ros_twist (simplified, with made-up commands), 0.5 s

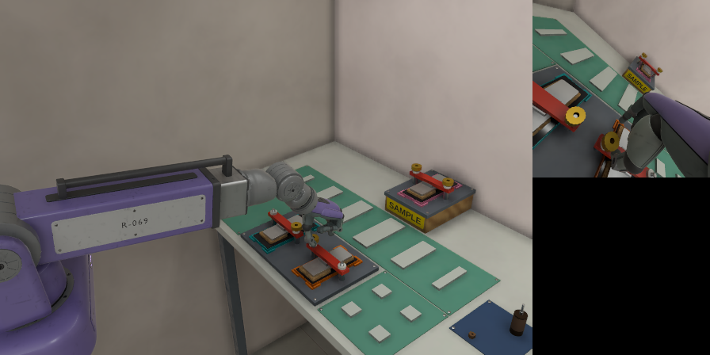R 664 121 66, -1 -1 -100, 97 23 -1, 25, tips 7 17 120, 15 78 123, 6 36 87, -8 31 79, -18 32 70. Base. Camera 274 -714 766, 26 83 -50, 94 -34 -7

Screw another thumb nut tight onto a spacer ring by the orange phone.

twist: {linear: {x: 0.028, y: 0.042, z: -0.001}, angular: {x: 0.00, y: 0.00, z: 0.00}}
gripper: {position: 0.025}
thumb: {thumb_x: 0.016, thumb_y: 0.007, thumb_z: -0.003}
index: {index_x: 0.000, index_y: 0.000, index_z: 0.000}
middle: {middle_x: 0.000, middle_y: 0.000, middle_z: 0.000}
ring: {ring_x: 0.000, ring_y: 0.000, ring_z: 0.000}
little: {little_x: 0.000, little_y: 0.000, little_z: 0.000}
cmd_vel: {linear: {x: 0.000, y: 0.000}, angular: {z: 0.000}}
